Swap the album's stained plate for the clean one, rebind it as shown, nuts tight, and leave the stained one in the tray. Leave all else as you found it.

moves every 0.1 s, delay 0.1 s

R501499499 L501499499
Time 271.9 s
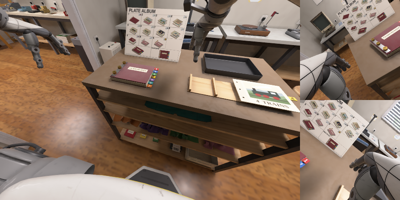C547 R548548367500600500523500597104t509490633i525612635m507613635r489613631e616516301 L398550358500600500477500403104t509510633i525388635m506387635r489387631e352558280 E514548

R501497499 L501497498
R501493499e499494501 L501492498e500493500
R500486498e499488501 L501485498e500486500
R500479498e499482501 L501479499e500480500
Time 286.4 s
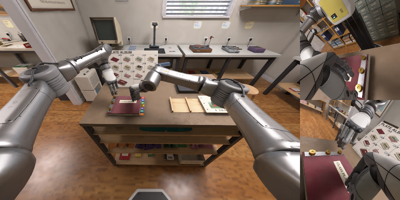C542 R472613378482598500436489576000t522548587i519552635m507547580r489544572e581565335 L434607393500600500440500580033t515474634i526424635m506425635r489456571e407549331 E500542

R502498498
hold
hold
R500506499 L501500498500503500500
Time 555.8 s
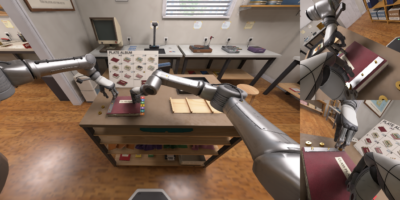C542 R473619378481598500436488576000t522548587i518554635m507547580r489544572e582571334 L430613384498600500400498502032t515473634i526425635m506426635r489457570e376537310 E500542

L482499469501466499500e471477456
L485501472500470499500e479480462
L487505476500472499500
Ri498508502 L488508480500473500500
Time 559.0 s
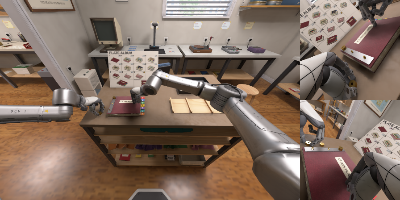C542 R473619378482598500436488576000t522548587i518554635m507547580r489544572e582571334 L416626363500600500466500406014t516466634i525436635m507436635r489457571e354538278 E500542

Ri499508501 Lt501490497i499505498m500505498r500500497
Lt500491498i499506498r500500497
Lt500491498r500500497
Lt500490497r500500497
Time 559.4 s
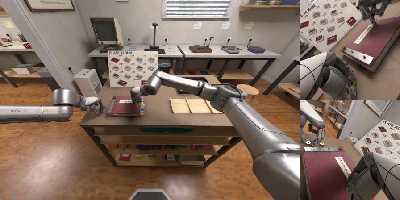C542 R473619378482598500436488576000t522548587i518554635m507547580r489544572e582571334 L416626363500600500466500406013t516466634i526436635m507436635r489457567e354538278 E500542

Lt500490497r500499497
Lt500490497r500499497
Ri498509502 Lt500490497r500499497
L502499500t500490497
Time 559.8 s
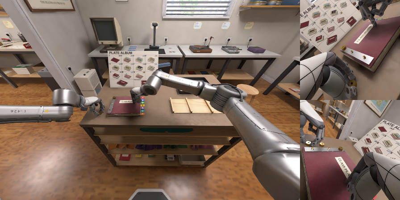C542 R473619378482598500436488576000t522548587i518554635m507547580r489544572e582571334 L416626363500600500466500406013t516466634i526436635m507436635r489456563e354538278 E500542

Lt500490497r500499498
L502499500t500490497
Lt500490497r500498499
Lt500490497
Lt500490497
L501493499t500490497
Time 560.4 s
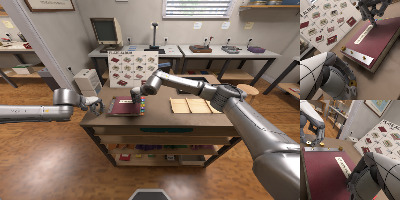C542 R473619378482598500436488576000t522548587i518554635m507547580r489544572e582571334 L417626363500600500466500406013t516466634i526436635m507436635r489453560e354538279 E500542

L501485499500499500500t500490497
Ri499508502 L504478499500483500500t500490497
L509475500500462500500t500490497
L518477500500448500500t500490497e514504533
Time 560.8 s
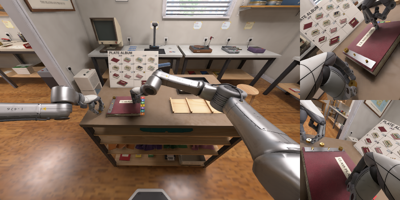C542 R473619378482598500436488576000t522548587i518554635m507547580r489544572e582571334 L417621363500600500475500403013t516466634i526436635m507436635r489453560e354536278 E500542

Ri499507501 L525482500500444500500t499490497e529505554
Ri499506501 L530489500500443501500t499490497e539507566
L532495500499443502500t499490497e551510572
Ri499507501 L529498499499443502500t499490497e555510566
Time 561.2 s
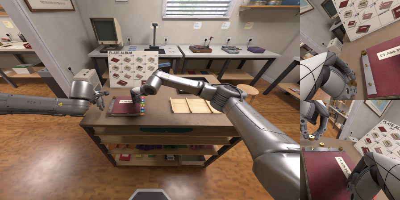C542 R473619378482598500436488576000t522548587i518554635m507547580r489544572e582571335 L426613363502600500549499413013t516465634i526436635m507436635r489453560e363538295 E500542

Ri499507501 L525499499499445502500t499490497e557500556
L516499498499462502500t499490497e543492536
L508499499499483502500t499490497
Ri499508501 Lt499490497
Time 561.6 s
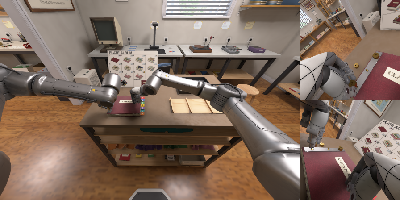C542 R473619378481598500436488576000t522548587i518553635m507547580r489544572e582571334 L435613362501600501594499466013t516465634i526436635m507436635r489453560e382539316 E500542

Lt499490497
L500499500t499490497
Lt499490497
Ri499508501 L500500500t499490497
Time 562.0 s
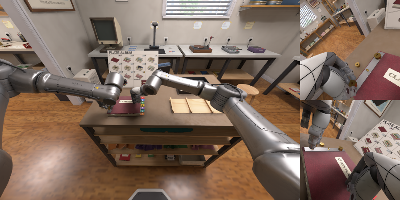C542 R473619378481598500436488576000t522548587i518554635m507547580r489544572e582571334 L435613362500600500595500470013t516465634i526436635m507436635r489453560e384538317 E500542

L498503500t499490497
L498505500t499490497
L499505500t499490497
Ri498508502 L500504501t499490497
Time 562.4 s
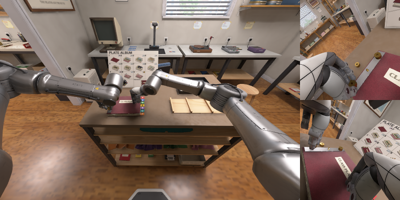C542 R473619378481598500436488576000t522548587i518554635m507547580r489544572e582571334 L435614362500600500595500469013t516465634i526436635m507436635r489453560e383539317 E500542

Lt499490497
Ri498509502 L500502501t499490498
Ri499507501 L499502500t499490498
L499502498t499490498
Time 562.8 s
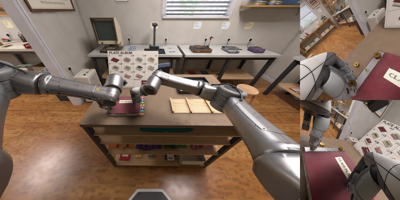C542 R473618378481598500436488576000t522548587i518555636m507547580r489544572e582571334 L434615363500600500595500469013t516466634i526437635m507436635r489453560e383539318 E500542

L500502497t499490497m500504499
Ri499508501 L501502497t499490497
Ri499507501 L502502498t499490497
L503502499t498491497
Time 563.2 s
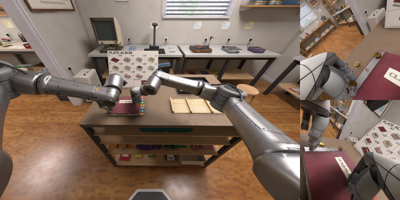C542 R473619378481598500436488576000t522548587i518554635m507547580r489544572e582571334 L435615362500600500595500470013t516465634i526436635m507436635r489453560e383539317 E500542

L502502501t498491497
L501503501t498491497
Lt498490497
L499501499t498490497
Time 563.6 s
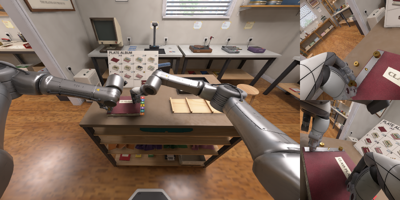C542 R473619378481598500436488576000t522548587i518554635m507547580r489544572e582571334 L435616363500600500595500470012t516465634i526438635m507436635r489453560e384540318 E500542

Lt498490497i499503499
L500501500t498490497
Ri499508501 L500500500t498490497
Lt498490497
Lt498490497
Lt498490497
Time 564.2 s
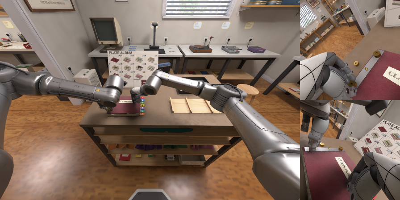C542 R473619378481598500436488576000t522548587i518554635m507547580r489544572e582571334 L435616363500600500595500469013t516466634i526438635m507437635r489453560e383540318 E500542

L500500500500508500500t498490497
L500500500500530500500t498490497
L500499500500550500500t498490497e470495473
L500499499501559499500t498490497
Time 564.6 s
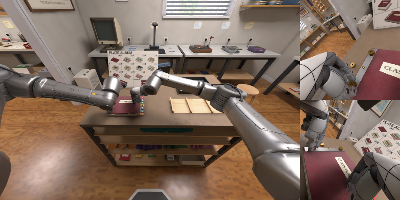C542 R473619378481598500436488576000t522548587i518554635m507547580r489544572e582571334 L435616363500600500584500445013t516466634i525438635m507437635r489453560e380540315 E500542

L500499499501560499500t498489497e460494456
L500500499501561499500t498489497
L500499499500560499500t498490497
L500499499500558499500t497490497e477488463
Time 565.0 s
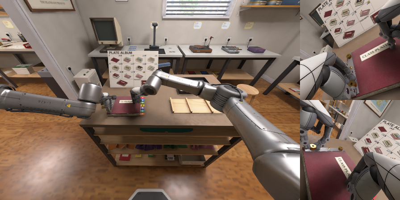C542 R473619378481598500436488576000t522548587i518554635m507547580r489544572e582571334 L435616363499600499513500401012t516466634i525437635m507436635r489453560e366537299 E500542

L500499500501554499500t497490497
L500499499500549498500t497491498m500505498
Ri498509502 L500499500500542498500t497491498e507473500
L500499500500534499500t497491498
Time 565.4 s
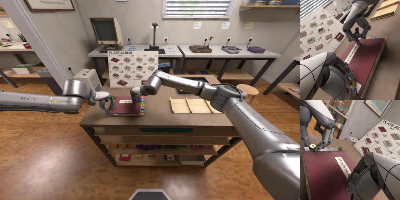C542 R473619378482598500436488576000t522548587i518554635m507547580r489544572e582571334 L435616362499600499442499418012t516465634i526437635m507436635r489453560e360531288 E500542

L499499500500528500500t497491497
Ri498510502 L499499501500525500500t497491497e513484513
Ri498509502 L499499501500526500500t497492497
L500499500500528500500t497492497i499505498
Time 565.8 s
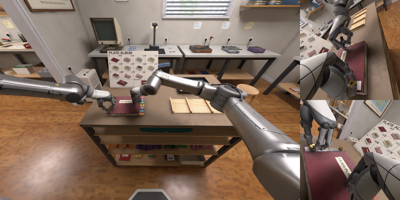C542 R473619378481598500436488576000t522548587i518555635m507547580r489544572e582571334 L434616363500600501415500448012t516465634i526436635m507436635r489453560e365521291 E500542

L501499500499531500500t496492497
Ri499507501 L501499500499535500500t496492498
L501499500499540500500t496492498e512524525
L501499500499546500500t496492498i499505499
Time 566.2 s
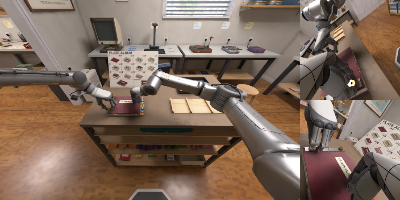C542 R473619378481598500436488576000t522548587i518555635m507547580r489544572e582571334 L435616363500600501400500492012t516465633i526436635m507436636r489453560e366529296 E500542

L501499500499554501500t496492497e528520538
L501500500499559501500t496492497
L501500500499560501500t496492497e539515540
L501500499499560501500t496492498
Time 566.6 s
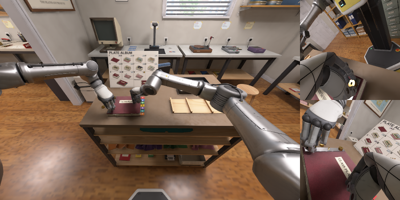C542 R473619378481598500436488576000t522548587i518554635m507547580r489544572e582571334 L435616362501600501423500564012t516465633i526437635m507436635r489453560e375536309 E500542

Ri498509502 L501500499500560502500t496491498e540504532
Ri499508501 L500500500500560502500t496491498e538499527
Ri498509502 L500500500500560502500t496490497i499503499
L500500500500547502500t498495499i499502500m500502499
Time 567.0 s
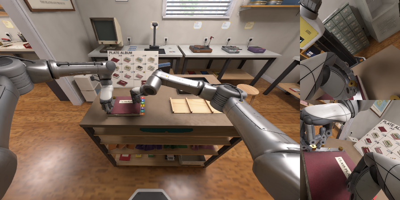C542 R473619378481598500436488576000t522548587i518554635m507547580r489544572e582571334 L435616362502600501497499600012t516465634i526437635m507436635r489453560e389538321 E500542

L500499500t500501500i500501500m500501500
L500499500500492502500i500500499m500499500e504498502
Ri499508501 L500499500500463501500t500501500i500500499
L500499500500445501500t500501500i500499500m500499500
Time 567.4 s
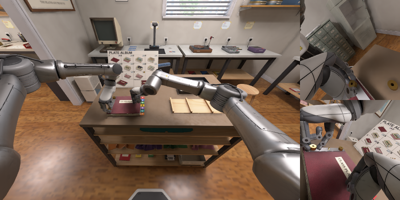C542 R473618378481598500436488576000t522548587i518555635m507547580r489544572e582571334 L435616362500600500515500599015t516467634i526436635m507435636r489453560e393538324 E500542

Ri499507501 L500499500500439500500i500499500m500499500e473498481
L500499499500439499500t499505500i500495500m500495500
L500498499500438499500t499509500i500489500m500489499r500502505e465491470
L499498499500438499500t499507500
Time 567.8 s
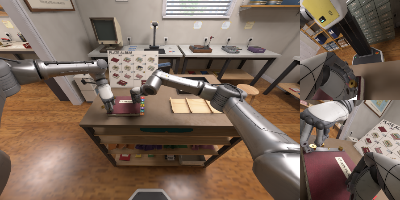C542 R473619378481598500436488576000t522548587i518554635m507547580r489544572e582571334 L435616362499600500435499576021t515470634i526433635m507432636r489453560e383537316 E500542

L499498500500440499500t500503500m500494500r500501506e467483462
L500498499500445498500i499498500r500501506
Ri499508502 L501498499501452499500r500501505
L501499499501459499500r500501504e488481477
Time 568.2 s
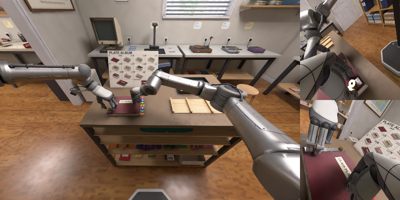C542 R473619378481598500436488576000t522548587i518554635m507547580r489544572e582571334 L435616363499600499400499505034t514475634i526424635m507424635r489456568e370530302 E500542

L501499499501465499500
Ri499507501 L500499500501470499500
L501500500501473500500e507474496
L501499500501475500500
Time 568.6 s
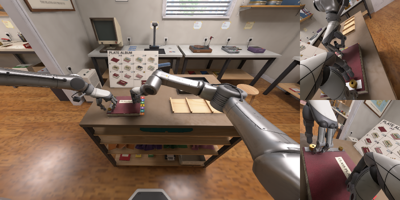C542 R473618378481598500436488576000t522548587i518555635m507547580r489544572e582571334 L434616363500600499409500458034t514474634i525424635m507424635r489456571e367522294 E500542

L503498498501478500500e501490496
L503499496500481499500
L501501497501481499500
L500501499501476500500
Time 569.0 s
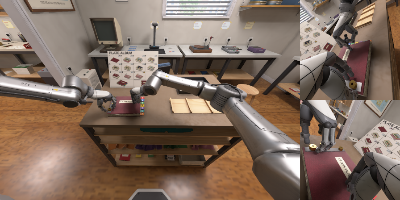C542 R473619378481598500436488576000t522548587i518554635m507547580r489544572e582571334 L435616363500600499427499432034t514474634i525424635m507424635r489456571e367517292 E500542

L500500499501467500500
L501499500501458500500
Ri498508502 L501499500501451500500e504520514
L502499500501446500500t501496500i500503500m500504500
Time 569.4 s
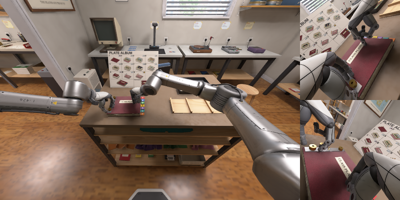C542 R473619378482598500436488576000t522548587i518554635m507547580r489544572e582571334 L435616363500600499469499405034t514474634i525424635m507424635r489456571e361530289 E500542

L502500500501442500500t501495500i500504500m500505500
Ri499506501 L502501500500440500500i500504500m500505500e535507547
Ri499505501 L502502500499439501500t501496500i500504500m500505500
L502501500499439502500t501497500i500504500m500505500e545503548
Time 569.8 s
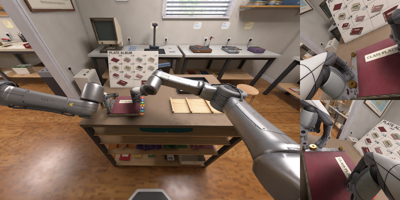C542 R473619378482598500436488576000t522548587i518555635m507547580r489544572e582571334 L435616363502600501549499413025t515470634i525428635m507429635r489456571e368535301 E500542

L502501499498439502500t501497500i500504500m500505500
L502500498498454502500t500501500i500504500m500505500e535502530
L502500498498478503500i500504500m500505500
L501499498499494502500i500505500m500506500
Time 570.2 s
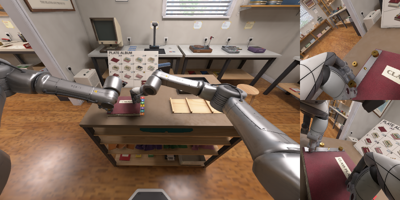C542 R473619378481598500436488576000t522548587i518554635m507547580r489544572e582571334 L435617363502600501595499468018t515468634i525433635m507434636r489456571e383536316 E500542

Li500505500m500500499
L501500499i500505500
Lt500499500i500501500m499503499
Ri499507501 L501500500500513500500t500495499i500502499m499506499
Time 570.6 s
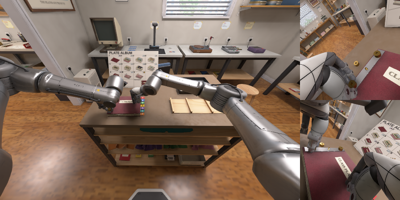C542 R473619378481598500436488576000t522548587i518554635m507547580r489544572e582571334 L435617363500600501595500470017t515469634i526437636m507435635r489456571e385536318 E500542

L501499500500536500500t501490498i499504498m499508498r500500497
L500499499500553500500t501489497i499505498m500508497e466497470
L500499499500559500500t501490497r500500497
L501499499500560500500t500490497r500500497e460496457
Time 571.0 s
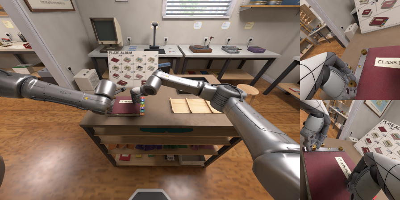C542 R473619378481598500436488576000t522548587i518554635m507547580r489544572e582571334 L435617363500600500567500426013t516467634i526438635m507437636r489456568e378535311 E500542

L501499499501561499500t500491497r500500497
Ri499508502 L500499498501559499500t500491498r500500497
L500499498500557499500t500490498r500499497e480489466
L500498499500553498500t500491498r500499497
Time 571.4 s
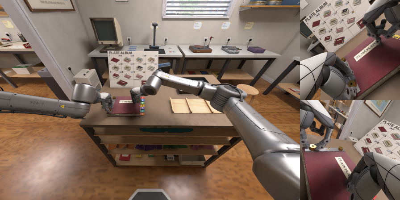C542 R473619378481598500436488576000t522548587i518554635m507547580r489544572e582571334 L435617363498600500489499401013t516466634i526437635m507437636r489456565e364534294 E500542

Ri499507501 L500499499500548498500t500491498r500499497
L500499499500539498500t500491497r500499497e509472502
Ri499506501 L500498499500528499500t500491497m499508496
Ri499507501 L500499499500520499500t500491497r500499499
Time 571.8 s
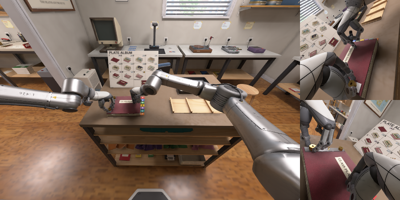C542 R473619378481598500436488576000t522548587i518554635m507547580r489544572e582571334 L435617362500600500432500427013t516466634i526437635m507437636r489455561e363525289 E500542

Ri499506501 L500499500500517500500t500492498e523470516
L498498501500518501500t500492498m500508497e519480515
Ri499507501 L499498501500520501500t500494498m500507497
L501499498499522500500t500493498i498508497
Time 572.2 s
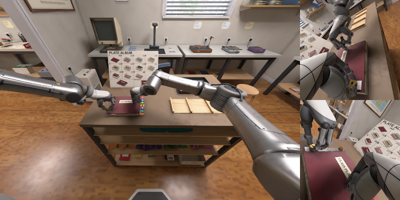C542 R473619378481598500436488576000t522548587i518554635m507547580r489544572e582571334 L434616363500600501415500447012t516465633i526435636m506439635r489454560e369514294 E500542

L501499498499525500500t500493498m500504498
L501499498499530500500t500492498i498509497e499527512
L501499498500537501500t500492498
L501499498500543501500t499492498
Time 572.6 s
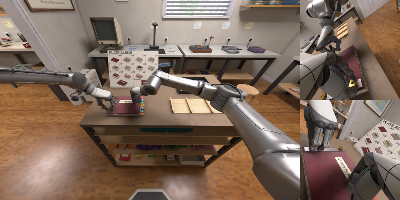C542 R473619378481598500436488576000t522548587i518553635m507547580r489544572e582571334 L435616363500600501401500483011t516465633i526435636m506439635r489454560e367524296 E500542

Ri499508501 L500499498499549501500t499492498e521523533
L500499498499555500500t499492498
L500500499499559501500t499492498m501505498e536519541
L500500499499560501500t499492498e539514538
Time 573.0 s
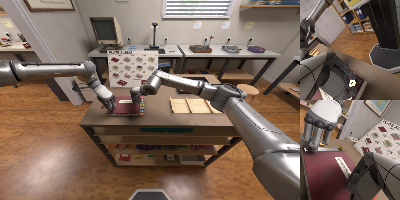C542 R473618378481598500436488576000t522548587i518554635m507547580r489544572e582571334 L435616362501600501415500553012t516465634i526436636m506439635r489454560e374533307 E500542

L500500499500560501500t499492498
Ri498508501 L499500499500560501500t499492497e539502529
L498500499500560502500t499491498
L499500500500557502500t499493498i499506498m500504499e528498517
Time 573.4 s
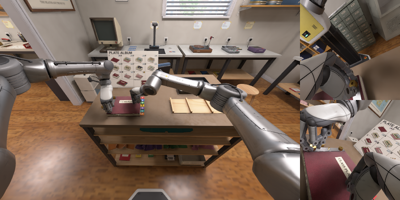C542 R473619378481598500436488576000t522548587i518555635m507547580r489544572e582571334 L435616362502600500485500599012t516466633i525436635m507439635r489454560e388537320 E500542

L499500500500536502500t500497499i500502499m500502499
L499499500500510501500t500499500i500499500m500500499
L499499500500479501500t500501500m500499500
L499499500500454501500i500499500e487500492
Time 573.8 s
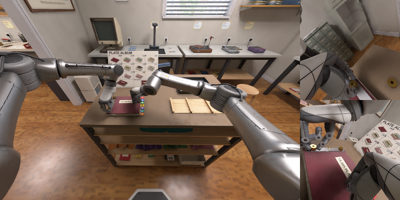C542 R473619378481598500436488576000t522548587i518555635m507547580r489544572e582571334 L435616362501600500524500597014t516467634i526435635m507438635r489454560e394536324 E500542

L499499500500441500500t500501500i500499500m500499500
L500499500500438499500t500502500i500497500m500499499e471496479
L500499500500437499500t499506500i500492500m500493499r500501503
L501498500500437499500t499508500i500490500m499486499r500501506e464491468
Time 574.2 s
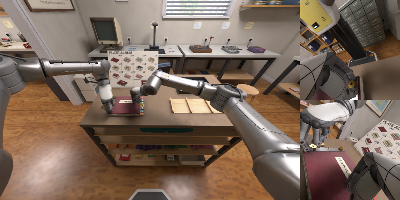C542 R473619378481598500436488576000t522548587i518554635m507547580r489544572e582571334 L435616362499600500447499585019t515469634i526433635m507435635r489454561e386535318 E500542

L501498500500438499500t499506500r500503507
L501498500501439499500t500502500m500494500r500502507e469482463
L501498499501446498500t500499500
L501497499501454498500m500502500r500500503e484479473
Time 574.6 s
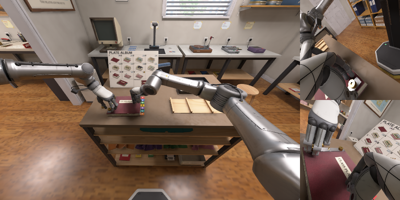C542 R473618378481598500436488576000t522548587i518554635m507547580r489544572e582571334 L435616363498600500401498516036t514475634i526424635m507423635r489457569e373529305 E500542

L501498500501461498500m500501500
L502498500501465499500e500473487
L502499500501470499500
L501498500501474499500e512470498
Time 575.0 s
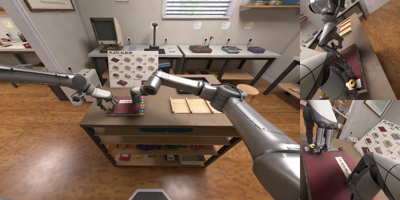C542 R473619378481598500436488576000t522548587i518554635m507547580r489544572e582571334 L435616363498600500407498464034t515474634i526424635m507424635r489457571e369520296 E500542

L500498500501478499500e512475500
L502498498501482498500
L504499497500486498500
L503500497500487498500
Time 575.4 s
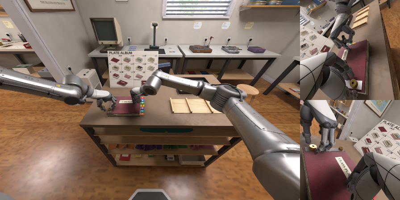C542 R473619378481598500436488576000t522548587i518554635m507547580r489544572e582571334 L434616363499600500421499439034t515474634i526424635m507424635r489457571e372511295 E500542

L501500499500486499500
L501499499500484499500
L502499499500474499500
Ri498508501 L501499500501463499500
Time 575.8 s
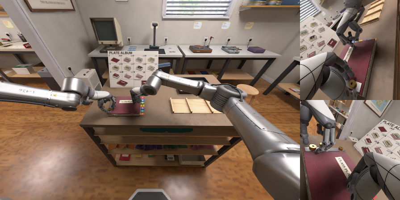C542 R473619378481598500436488576000t522548587i518554635m507547580r489544572e582571334 L435616362499600499436499423034t515474634i526424635m507424635r489457571e365521290 E500542

L500499500501454500500e496525506
L501499500501449500500t500499500i500502500m500501500
L503500500501444500500t501496500i500505500m500504500e520510534
L502501499500441500500i500505500
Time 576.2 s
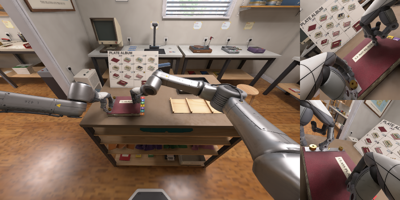C542 R473619378482598500436488576000t522548587i518554635m507547580r489544572e582571334 L435616363501600500498500400033t515474634i526425635m507424635r489457571e362531292 E500542

L502501500500439501500t501496500i500505500m500504500e539504549
L502502499499439501500t500497500i500505500m500504500
L502502499499439502500t500497500i500505500m500504500e546501545
Ri498508501 L502501499498445502500t500497501i500505500m500504501
